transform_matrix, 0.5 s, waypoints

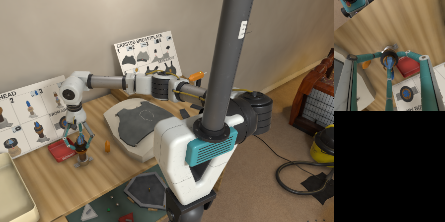R 550 200 918, 0 0 -100, 76 65 0, 49, tips 0 -31 199, 27 15 199, -26 15 199. Camera -388 365 1800, 67 -44 -60, -50 -86 7
matrix: -0.646 0.764 0.000 0.550 0.764 0.646 -0.001 0.200 -0.001 -0.001 -1.000 0.918; gripper: 0.049; thumb: 0.000 -0.031 0.199; index: 0.027 0.015 0.199; middle: -0.026 0.015 0.199

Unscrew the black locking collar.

matrix: -0.672 0.741 0.002 0.550 0.741 0.672 -0.006 0.201 -0.006 -0.002 -1.000 0.917; gripper: 0.052; thumb: 0.000 -0.032 0.199; index: 0.029 0.017 0.199; middle: -0.028 0.016 0.199
